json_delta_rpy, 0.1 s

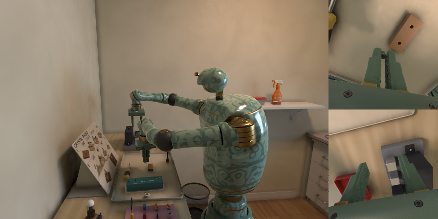R 531 -393 206, 0 0 -100, 100 -1 0, 46. L 473 -111 78, 0 0 -100, -95 -30 0, 8. Base. Camera 473 1008 605, -9 -98 -20, -100 9 0

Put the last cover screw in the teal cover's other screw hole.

{"left": {"position": {"x": 9.5, "y": 19.1, "z": 3.2}, "rotation": {"roll": -0.1, "pitch": -0.1, "yaw": 3.7}}}
